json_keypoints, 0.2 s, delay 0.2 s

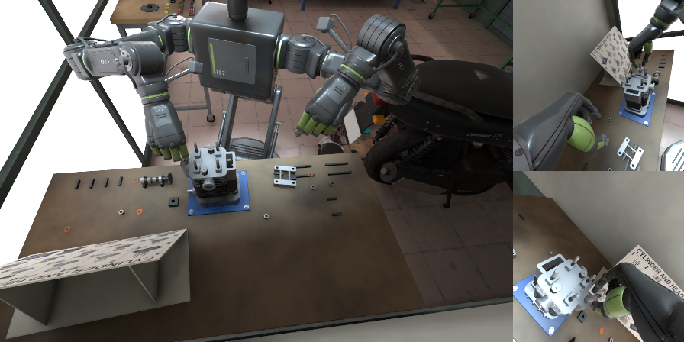R 508 -7 1016, 1 0 -100, 81 58 0, 4, tips 10 33 125, 21 59 126, 6 45 70, -10 42 62, -21 40 56. L 403 273 1089, -8 -24 -97, -94 34 -1, 17, tips 15 -24 125, 15 -69 125, 6 -43 75, -10 -40 66, -21 -39 60. Base. Camera 822 246 1498, -54 -10 -83, -24 97 3
{"right": {"points": [506.9, -6.8, 1136.4, 497.9, -14.5, 1016.3, 517.8, -0.3, 1016.4], "thumb": [9.7, 32.7, 125.2], "index": [20.9, 59.3, 126.0], "middle": [6.5, 45.0, 69.6], "ring": [-9.7, 42.0, 61.6], "little": [-21.1, 40.3, 56.2]}, "left": {"points": [413.1, 302.5, 1205.5, 386.0, 279.5, 1089.3, 420.9, 266.9, 1089.6], "thumb": [14.8, -24.2, 124.8], "index": [15.0, -69.3, 125.0], "middle": [6.2, -43.4, 74.6], "ring": [-9.9, -40.4, 66.0], "little": [-21.3, -38.9, 59.5]}, "base": [0.0, 0.0, 0.000]}

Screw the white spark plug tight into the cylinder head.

{"right": {"points": [507.0, -7.1, 1136.4, 499.8, -13.5, 1016.3, 516.1, -1.9, 1016.4], "thumb": [16.4, 51.2, 122.1], "index": [20.9, 40.7, 120.9], "middle": [6.5, 44.9, 68.7], "little": [-21.4, 40.4, 55.4]}, "left": {"points": [413.1, 302.2, 1205.5, 386.0, 279.3, 1089.3, 421.0, 266.6, 1089.6], "thumb": [14.4, -24.7, 124.0], "index": [14.8, -69.5, 125.0], "middle": [6.1, -43.4, 74.7], "ring": [-10.0, -40.4, 65.9], "little": [-21.5, -39.3, 59.3]}, "base": [0.1, -0.1, 0.000]}
